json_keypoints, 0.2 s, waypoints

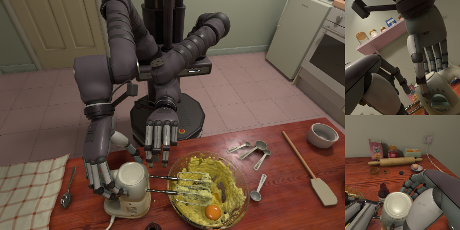R 866 -282 157, 28 42 -86, 85 -52 2, 68, tips 17 4 140, 23 85 140, 4 90 140, -13 85 136, -27 84 121. L 859 -225 169, 79 -21 -57, -54 20 -82, 62, tips 21 43 127, 20 -44 137, 5 -24 86, -12 -48 134, -21 -30 56. Camera 1116 -250 586, -69 18 -70, 22 97 3
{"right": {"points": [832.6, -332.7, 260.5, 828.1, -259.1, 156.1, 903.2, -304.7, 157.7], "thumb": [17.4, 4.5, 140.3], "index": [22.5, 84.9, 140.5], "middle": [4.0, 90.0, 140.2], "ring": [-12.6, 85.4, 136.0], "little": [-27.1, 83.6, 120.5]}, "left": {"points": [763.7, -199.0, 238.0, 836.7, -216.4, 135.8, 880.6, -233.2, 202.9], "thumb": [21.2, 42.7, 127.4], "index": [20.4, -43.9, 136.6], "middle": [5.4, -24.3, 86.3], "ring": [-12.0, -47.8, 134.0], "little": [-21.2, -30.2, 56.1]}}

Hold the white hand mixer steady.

{"right": {"points": [821.7, -331.3, 253.5, 819.9, -261.1, 149.6, 883.2, -297.5, 149.5], "thumb": [16.9, 59.9, 123.4], "index": [19.7, 50.2, 131.6], "middle": [4.6, 70.6, 136.4], "ring": [-11.8, 76.4, 134.9], "little": [-27.1, 83.4, 120.5]}, "left": {"points": [761.0, -199.3, 237.9, 833.9, -216.2, 135.6, 877.9, -232.9, 202.5], "thumb": [21.2, 43.1, 127.2], "index": [20.3, -44.0, 136.0], "middle": [5.4, -24.4, 86.2], "ring": [-12.0, -47.6, 134.0], "little": [-21.2, -30.2, 56.0]}}
